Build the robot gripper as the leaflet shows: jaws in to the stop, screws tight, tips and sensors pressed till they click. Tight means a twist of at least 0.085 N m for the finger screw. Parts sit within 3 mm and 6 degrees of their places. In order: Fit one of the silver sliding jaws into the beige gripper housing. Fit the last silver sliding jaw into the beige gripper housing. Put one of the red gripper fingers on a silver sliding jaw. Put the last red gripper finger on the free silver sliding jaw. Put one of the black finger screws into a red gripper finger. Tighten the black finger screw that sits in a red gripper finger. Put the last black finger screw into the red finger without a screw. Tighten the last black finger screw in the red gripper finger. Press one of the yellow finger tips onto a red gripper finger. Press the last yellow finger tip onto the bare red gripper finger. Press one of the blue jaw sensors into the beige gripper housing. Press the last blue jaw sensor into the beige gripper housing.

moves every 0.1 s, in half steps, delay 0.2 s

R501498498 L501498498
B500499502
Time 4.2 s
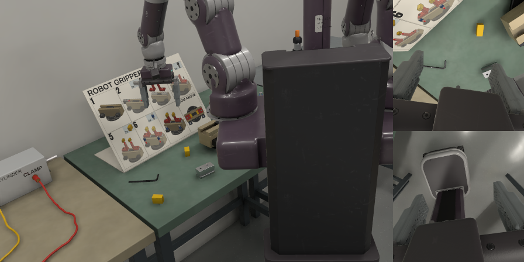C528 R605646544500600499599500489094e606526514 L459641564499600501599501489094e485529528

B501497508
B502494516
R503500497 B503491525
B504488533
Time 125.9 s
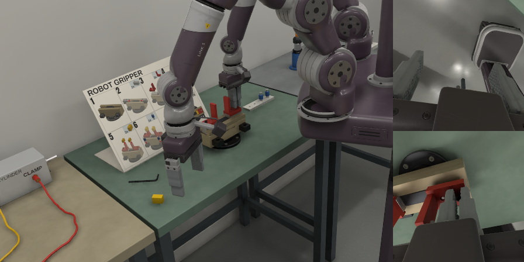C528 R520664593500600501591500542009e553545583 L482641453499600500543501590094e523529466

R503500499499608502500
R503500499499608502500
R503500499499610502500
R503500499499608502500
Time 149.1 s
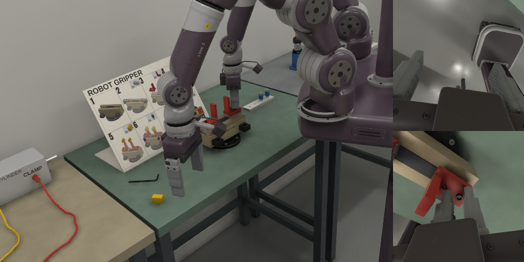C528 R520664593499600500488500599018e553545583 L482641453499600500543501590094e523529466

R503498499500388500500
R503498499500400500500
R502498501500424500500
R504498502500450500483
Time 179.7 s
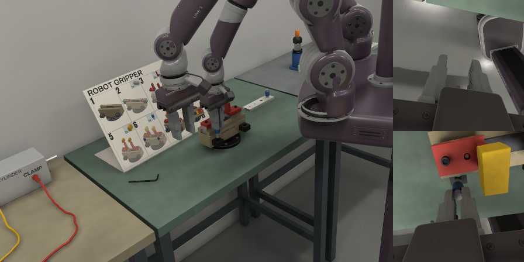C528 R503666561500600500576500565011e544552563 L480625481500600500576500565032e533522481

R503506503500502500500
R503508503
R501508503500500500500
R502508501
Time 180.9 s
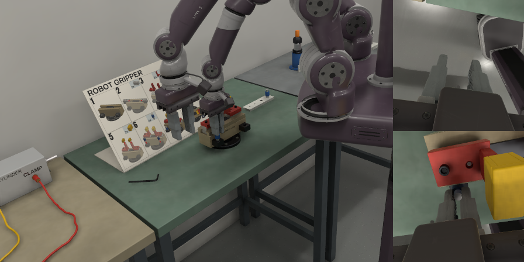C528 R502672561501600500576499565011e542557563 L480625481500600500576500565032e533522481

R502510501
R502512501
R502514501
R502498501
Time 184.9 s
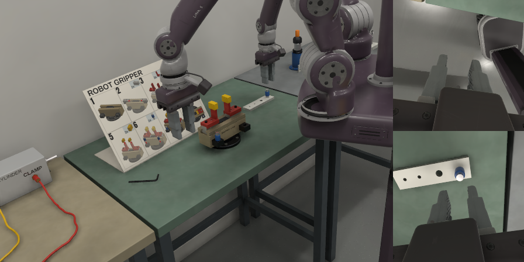C528 R558672657500600499576501566027e577556624 L481625482500600500576500565032e533522481

hold
hold
R497514497
R493530497
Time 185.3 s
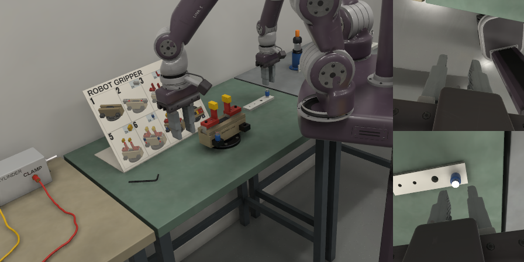C528 R559672657500600500576500566027e577557624 L481625481500600500576500565032e533522481

R495538498502500501500
R498536499
R503522497
hold
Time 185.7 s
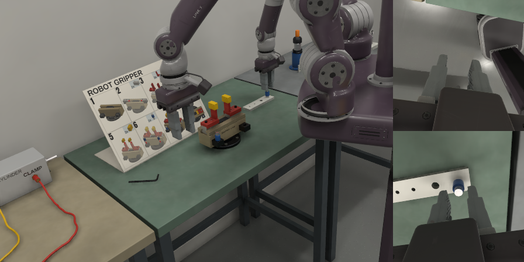C528 R557679657500600500576500565027e575561625 L480625482500600500576500565032e533522481

hold
R501498498500500500473
hold
hold
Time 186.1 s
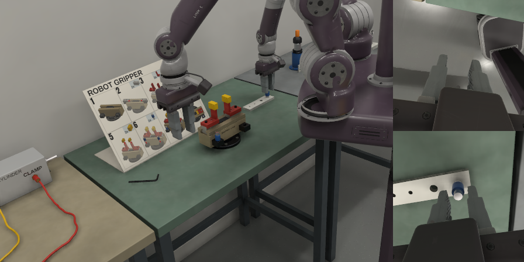C528 R558681657500600500576500565011e575563626 L481625481500600500576500565032e533522481

hold
R501496498
R501478498
R501456498
R503432499
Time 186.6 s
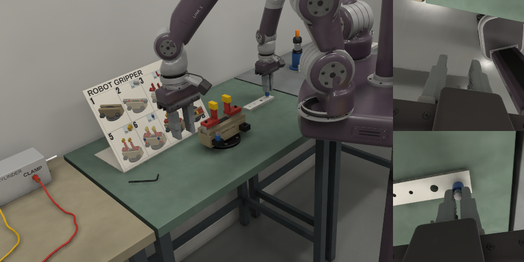C528 R558679657500600500576500565011e575562625 L480625482500600500576500565032e533522481

R503422497
R502446496
R501480498
hold
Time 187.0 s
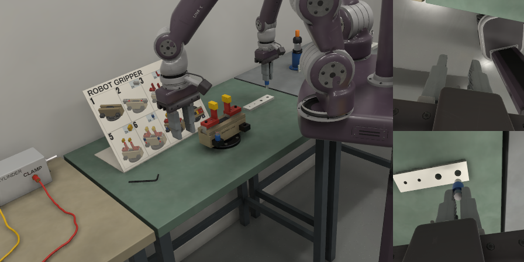C528 R558666657500600501576500565011e577552621 L481625481500600500576500565032e533522481

hold
hold
hold
R506474461
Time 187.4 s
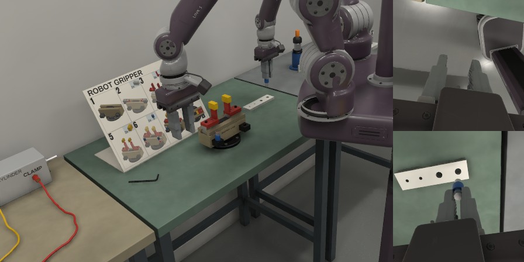C528 R558666657500600500576500566011e577552621 L480625482500600500576500565032e532522481

R512456424
R515466397
R515486382
R515498378
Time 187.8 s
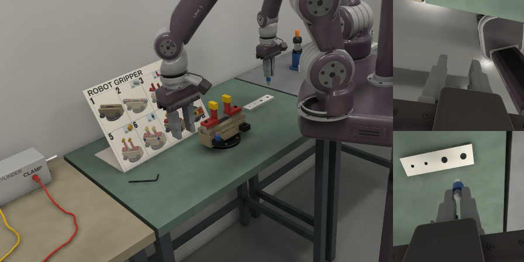C528 R559660644500600501576499565011e579543613 L481625481500600500576500565032e533522481

R510500378
R495500382
R477500383
R452502391
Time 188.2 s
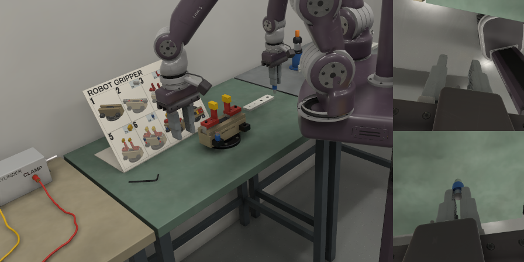C528 R560660619500600501576499565011e577537600 L480625481500600500576500565032e532522481

R432502402
R419500412
R410500417497500503500
R408502420
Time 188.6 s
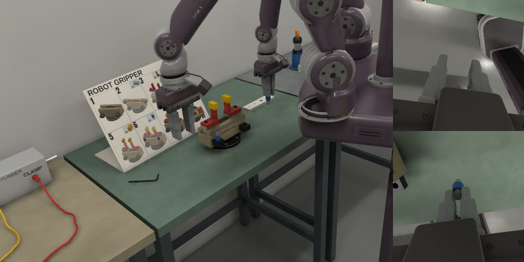C528 R549660601501600502576498565011e570537590 L480625481500600500576500565032e532522481

R412506426
R438522447
R465534469
R488526488
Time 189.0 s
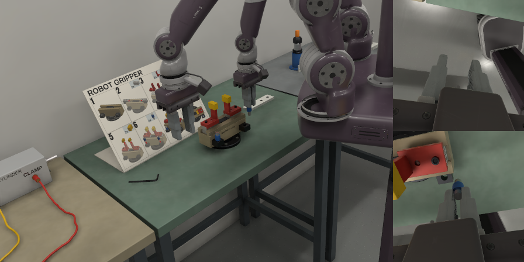C528 R529663584501600501576499565011e557542577 L480625481500600500576500565032e533522481

hold
hold
R503498499
hold
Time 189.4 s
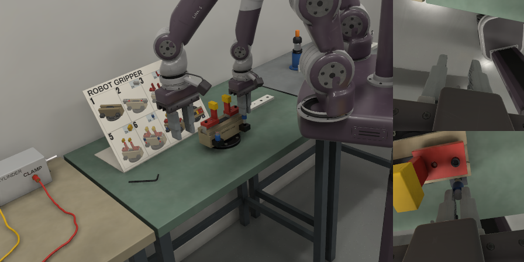C528 R527666583500600500576500565011e555544577 L480625481500600500576500565032e533522481

R502504501
R502508501498500499500
R502508501
R502508501
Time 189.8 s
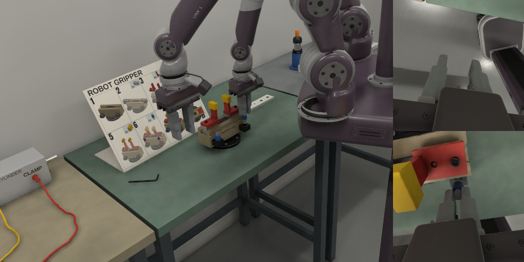C528 R528667583500600500576500565011e554545577 L480625481500600500576500565032e532522481

R502508501
R502508501
R502508501
R502508501
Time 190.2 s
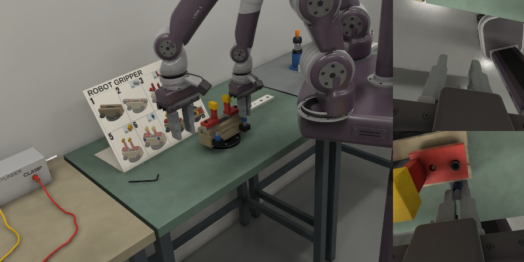C528 R527669583501600500576500565011e553547577 L480625481500600500576500565032e533522481

R502508501499500502500
R503508499
R503510499
R502510501
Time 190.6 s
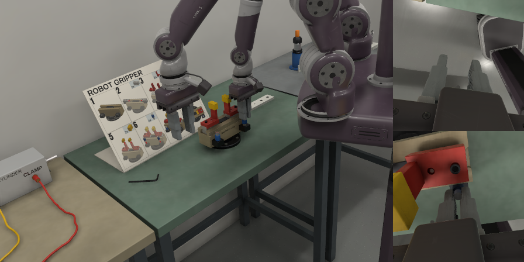C528 R527671583500600499576500565011e552549578 L480625481500600500576500565032e533522481

R502508501
R502508501
R502512501
R502500501
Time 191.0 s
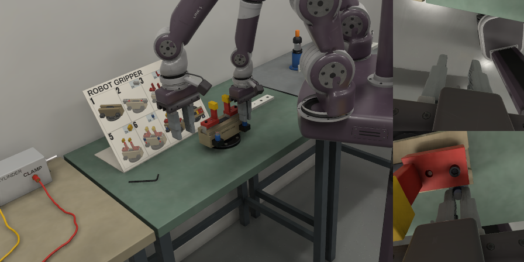C528 R527673583500600500576500565011e551550578 L481625481500600500576500565032e532522481

hold
hold
hold
hold
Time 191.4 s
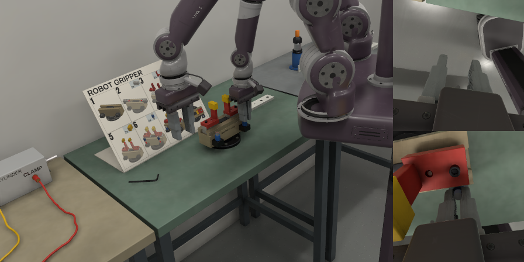C528 R527673583500600499576500565011e551550578 L480625481501600500576500565032e532522481

hold
R502498501500500500516
hold
hold
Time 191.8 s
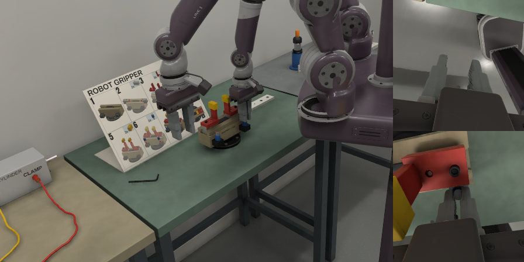C528 R527673583500600499576500565026e551550578 L480625481500600500576500565032e532522481

R503480499
R503452499
R504434500
R504430502
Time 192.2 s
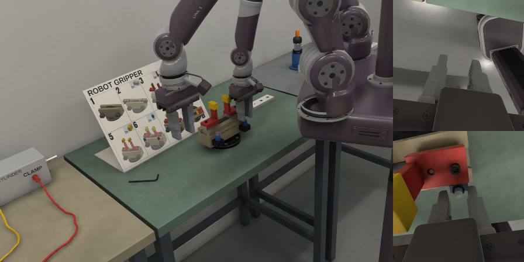C528 R527668583500600500576500565027e554546577 L480625481501600500576500565032e533522481

R514428517
R529422543
R539420561
R543420565
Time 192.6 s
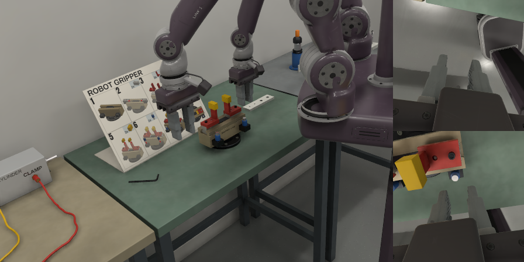C528 R530653587499600499576501565027e564534578 L480625481501600500576500565032e532522481

R545420566
R543420565
R534442548
R516474522
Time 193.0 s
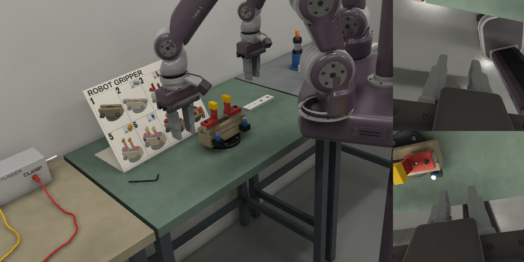C528 R539636600499600499576502565027e579524581 L481625481501600500576500565032e532522481

hold
R502498501503500499500
hold
hold
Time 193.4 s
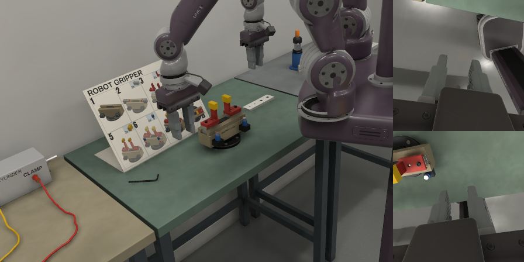C528 R541632603500600499576501565027e581523581 L480625481501600500576500565032e532522481

hold
hold
hold
hold
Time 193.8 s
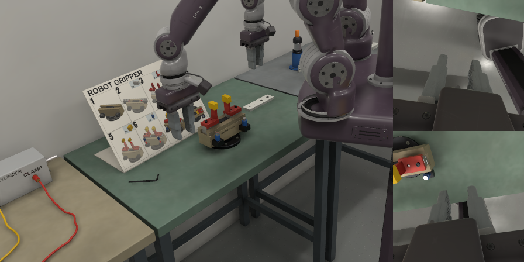C528 R541632603500600500576500565027e581523581 L481625481500600500576500565032e532522481

hold
hold
hold
hold
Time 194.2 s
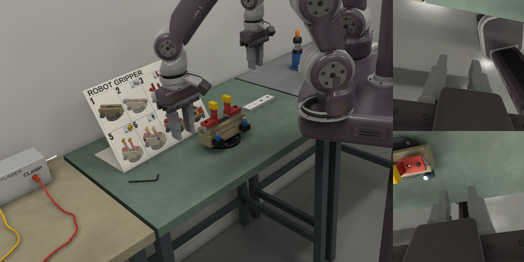C528 R541632603500600500576500565027e581523581 L480625481500600500576500565032e532522481

hold
hold
hold
hold
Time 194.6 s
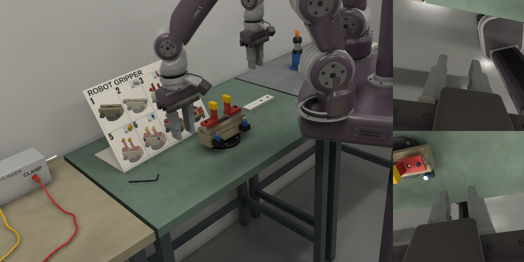C528 R541632603500600500576500565027e581523581 L480625481500600500576500565032e532522481

done
